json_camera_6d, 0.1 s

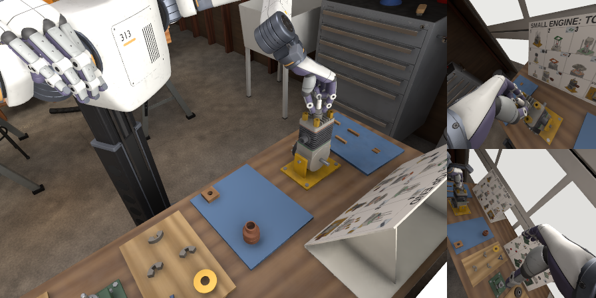R -221 -96 402, 11 74 66, 91 20 -37, 96, tips 15 -12 123, 21 106 124, 4 106 125, -13 107 122, -28 104 102. L 244 -105 743, 12 86 50, -99 15 -2, 3, tips 13 -34 124, 17 -62 125, 6 -44 71, -10 -40 63, -21 -39 56. Base. Camera 668, -10 -74 -67
{"right": {"position": [-0.221, -0.096, 0.402], "rotation": [0.408, -0.642, 0.649, 0.907, 0.202, -0.370], "gripper": 0.096, "thumb": [0.015, -0.012, 0.123], "index": [0.021, 0.106, 0.124], "middle": [0.004, 0.106, 0.125], "ring": [-0.013, 0.107, 0.122], "little": [-0.028, 0.104, 0.102]}, "left": {"position": [0.244, -0.105, 0.743], "rotation": [0.090, 0.495, -0.864, -0.989, 0.149, -0.018], "gripper": 0.003, "thumb": [0.013, -0.034, 0.124], "index": [0.017, -0.062, 0.125], "middle": [0.006, -0.044, 0.071], "ring": [-0.010, -0.040, 0.063], "little": [-0.021, -0.039, 0.056]}, "base": [0.000, 0.000, 0.000]}

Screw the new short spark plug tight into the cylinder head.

{"right": {"position": [-0.220, -0.096, 0.402], "rotation": [0.408, -0.642, 0.649, 0.907, 0.203, -0.370], "gripper": 0.096, "thumb": [0.015, -0.012, 0.123], "index": [0.021, 0.106, 0.124], "middle": [0.004, 0.106, 0.125], "ring": [-0.013, 0.107, 0.122], "little": [-0.028, 0.104, 0.102]}, "left": {"position": [0.245, -0.106, 0.743], "rotation": [-0.092, 0.507, -0.857, -0.992, 0.026, 0.122], "gripper": 0.000, "thumb": [0.021, -0.069, 0.106], "index": [0.022, -0.029, 0.108], "middle": [0.007, -0.044, 0.068], "ring": [-0.010, -0.040, 0.061], "little": [-0.020, -0.039, 0.055]}, "base": [0.000, 0.000, 0.001]}
